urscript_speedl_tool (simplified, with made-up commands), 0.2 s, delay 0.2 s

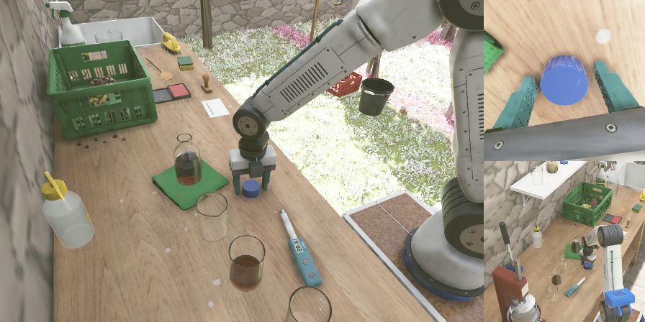R 35 590 594, 0 100 0, 97 0 22, 66. Camera 1486, 1 64 77, 100 -2 0

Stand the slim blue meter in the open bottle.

speedl(in_tool([-0.122, 0.032, -0.162, -0.02, 0.22, 0.13]), a=5)
rq_move(94)
